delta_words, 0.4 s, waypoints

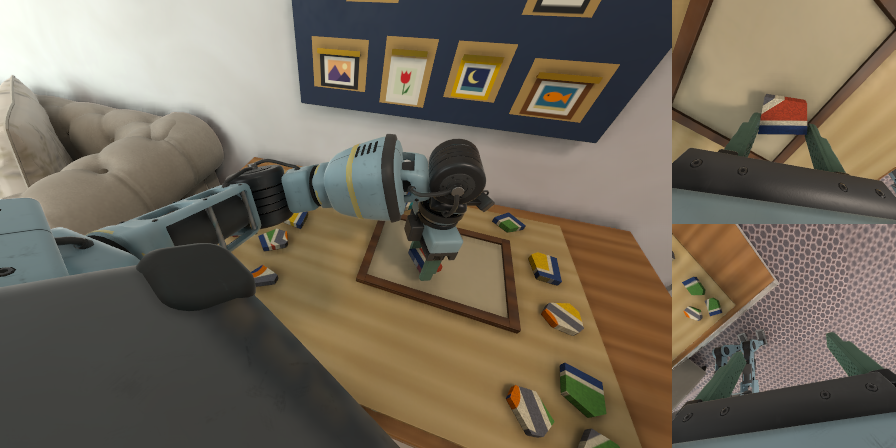R 489 145 -209, 0 100 0, 73 0 -68, 110. L 169 413 305, 1 100 1, 5 1 -100, 61. Base. Head 43 46. Camera 478, 0 71 70, 100 0 0

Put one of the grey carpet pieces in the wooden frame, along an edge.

R right 0 L right 49 down 5 near 45 tipnear 1 ccw 43 close 2 B500500500 E499500
